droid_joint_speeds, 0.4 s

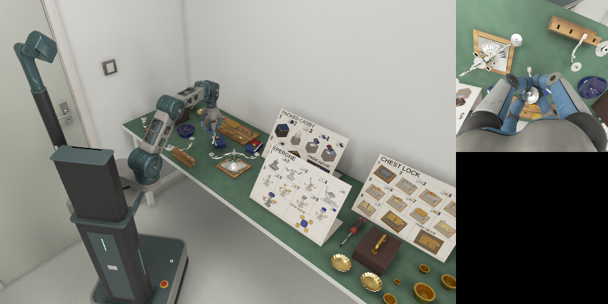R joints 108 -81 38 65 -2 78 -50, 438 -367 990, 1 1 -100, 90 43 1, 0, tips 0 -6 157, 11 0 158, 0 6 158, -11 0 155. Torso joints 581. Base. Camera -1013 -677 2001, 78 12 -62, 15 -99 0

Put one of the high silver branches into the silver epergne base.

[0.13, -0.25, -0.15, 0.26, 0.01, -0.13, 0.35, 1.00, 0.000, 0.000, 0.000, 0.000, 0.000, 0.000, 0.000, 0.000, 0.000, 0.000, 0.000, 0.000, 0.000, 0.000, 0.000, 0.000]
